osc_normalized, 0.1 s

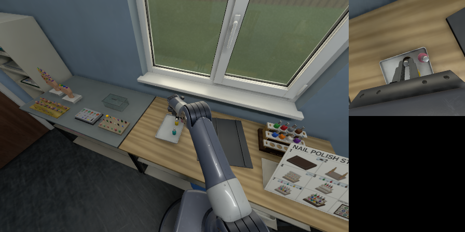R 654 375 71, 34 -1 -94, -3 -100 0, 14. Base. Camera 16 181 810, 63 21 -75, 32 -95 0

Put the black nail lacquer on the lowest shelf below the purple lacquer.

[-0.005, -0.023, 0.118, 0.000, 0.000, 0.000, 0.83, 0.000, 0.000, 0.000]
